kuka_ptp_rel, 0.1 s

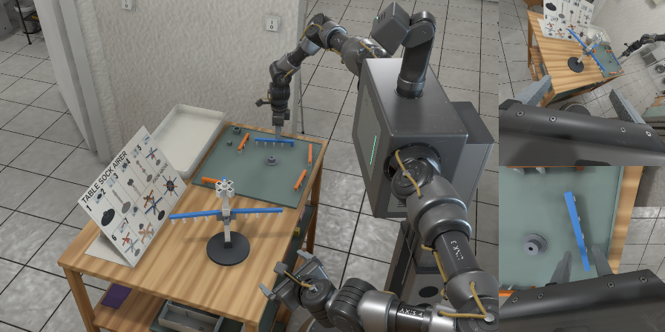R joints 73 76 -126 81 -38 3 -75, 322 -645 75, -1 0 -100, -12 -99 0, 38. L joints 48 98 -66 133 -21 22 -92, 370 323 390, 34 -79 -52, -77 -55 33, 110. Torso joints 908. Base. Camera 449 1087 1368, 0 -76 -65, -100 1 -1

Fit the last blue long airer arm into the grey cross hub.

R: PTP_REL {A1 -4.37, A2 -0.63, A3 4.06, A4 -1.60, A5 0.26, A6 -0.05, A7 -0.76}
L: PTP_REL {A1 -0.08, A2 0.08, A3 -0.14, A4 0.05, A5 0.16, A6 -0.03, A7 -0.14}
